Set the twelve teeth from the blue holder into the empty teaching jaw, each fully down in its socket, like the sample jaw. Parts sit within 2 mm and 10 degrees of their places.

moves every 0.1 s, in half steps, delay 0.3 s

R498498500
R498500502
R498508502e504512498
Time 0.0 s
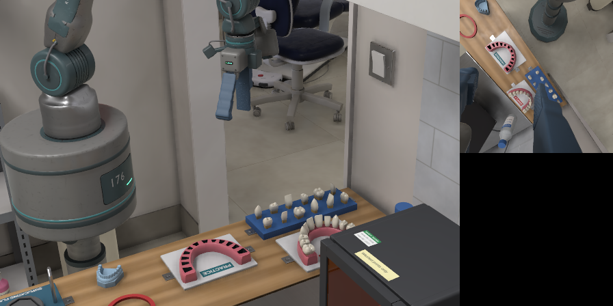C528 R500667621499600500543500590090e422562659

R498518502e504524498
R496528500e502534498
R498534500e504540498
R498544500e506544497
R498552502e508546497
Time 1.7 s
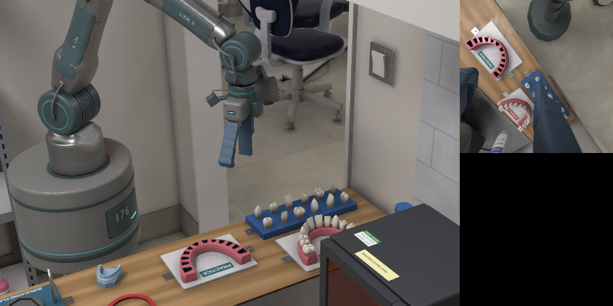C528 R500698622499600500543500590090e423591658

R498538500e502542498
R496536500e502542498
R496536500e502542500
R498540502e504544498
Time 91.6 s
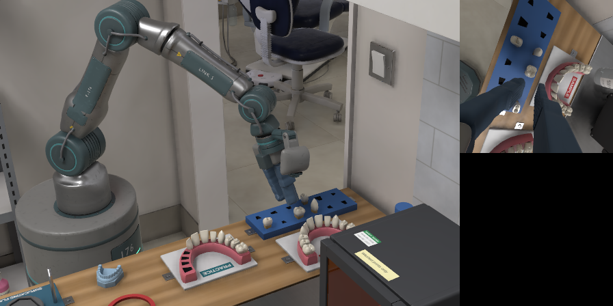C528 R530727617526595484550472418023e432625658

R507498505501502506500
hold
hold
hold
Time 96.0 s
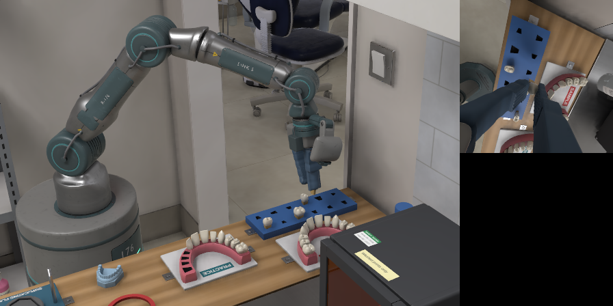C528 R541721622511598486547483413015e446634658

R399496441482468484500
R395498437479470494500
R393500437480470504500
R391498440481470512500
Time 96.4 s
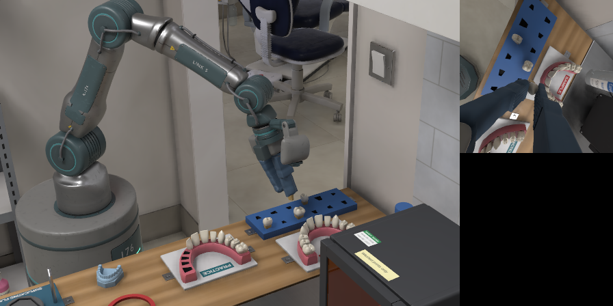C528 R524719611532593484559467426015e426622659

R389498440484470518500
R389500442488468523500
R389504442495468527500
R391510444503468528500
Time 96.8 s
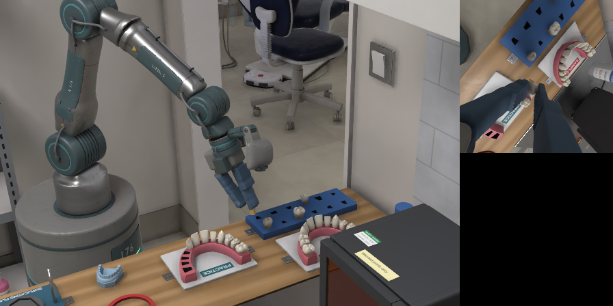C528 R501719598534591478575460447015e410616660

R402518452513470525500
R419524463518474520500
R445530474516482514500
R468530485509490509500
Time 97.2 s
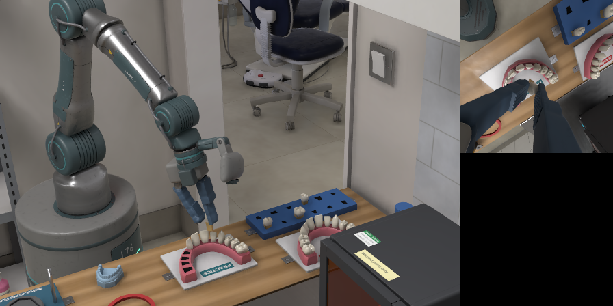C528 R477721585523596484591473468015e404615658

R488526497
R496518502
R498510504500500500500
hold
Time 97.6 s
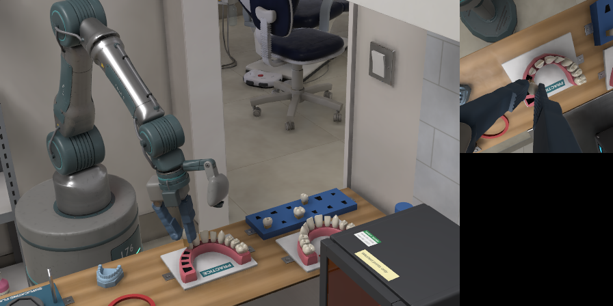C528 R467728580515599496596484477015e406618649

R500500502
hold
hold
hold
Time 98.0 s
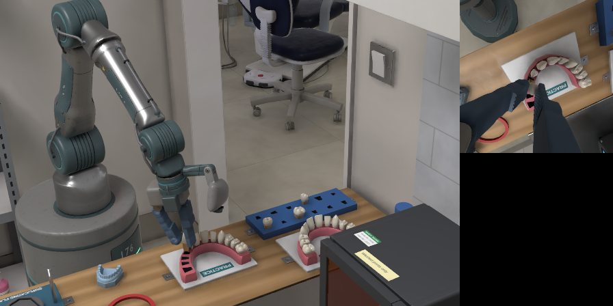C528 R467730580515599496596484477015e407618648

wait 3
R500496504
hold
R498498504
R498498504
hold
hold
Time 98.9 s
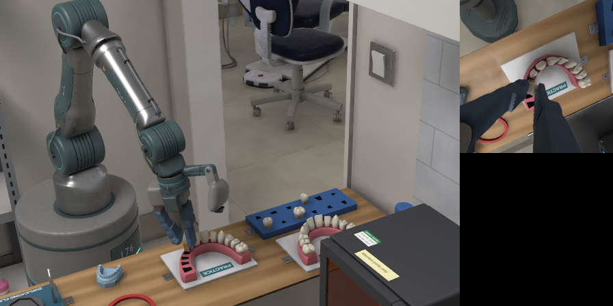C528 R467730580515599496596485477015e407618648

R498498502500502496500
R496500500499504492500
R494504503
R496510502
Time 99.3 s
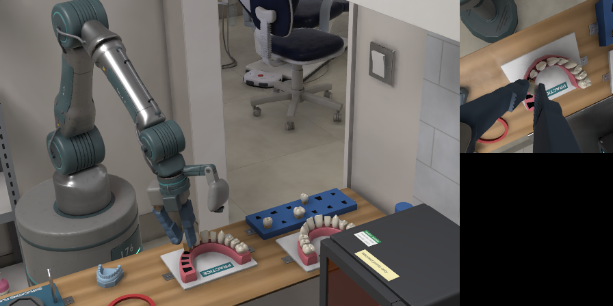C528 R467730580515599496596484477015e407618648

R500516502
R500518502
R500516502
R498514502
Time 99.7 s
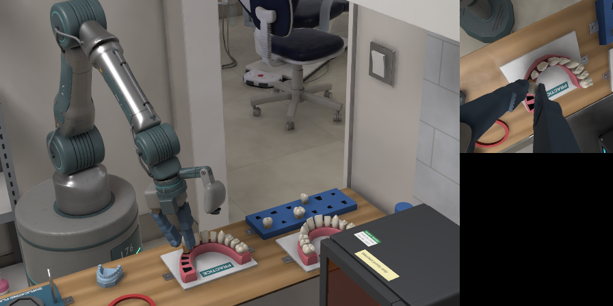C528 R466732580518598496595481475015e406618648

R498510502
R498508502
R498504504
hold
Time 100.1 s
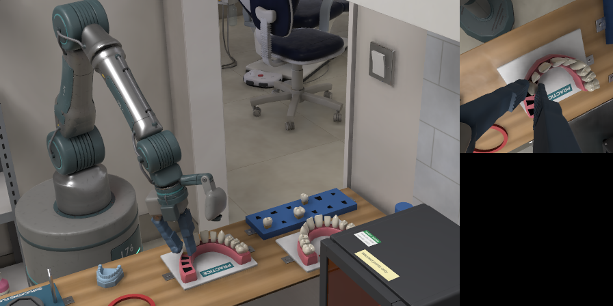C528 R467737580518598496595481475015e407619646

R500498504
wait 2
R500498504500500498512
hold
R500498504500500500500
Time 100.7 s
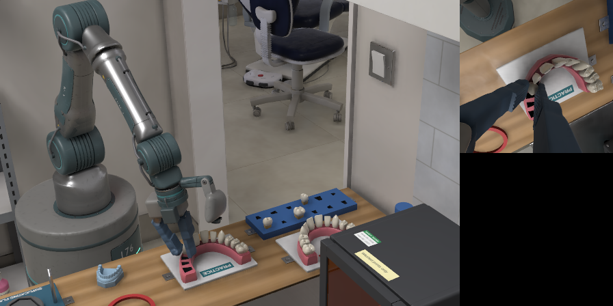C528 R467738580518598496595481475015e408619646

hold
R498498502
hold
R498492502
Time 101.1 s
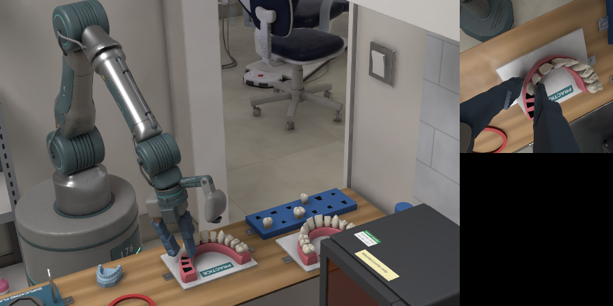C528 R467738580519598495595481475027e408619646

R500484502
R502468502
R500446502
R502444504498498500500
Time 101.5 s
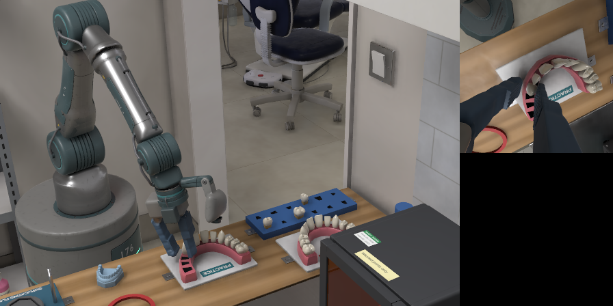C528 R467737581519598496595481475027e408619646

R507458507496496498500
R524478517490490497500
R545490529481482494500
R567496543475474493500
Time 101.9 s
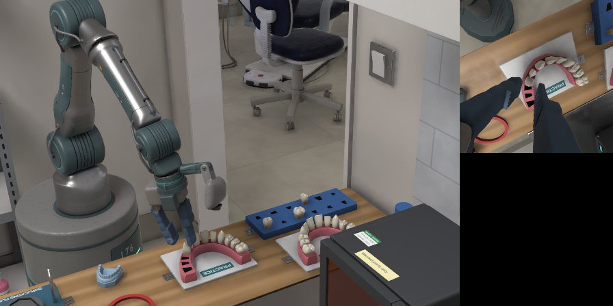C528 R467728580519598495595481476027e405617650

R585498555471464493500
R596498564475460495500
R600500570484458498500
R600502568490456501500
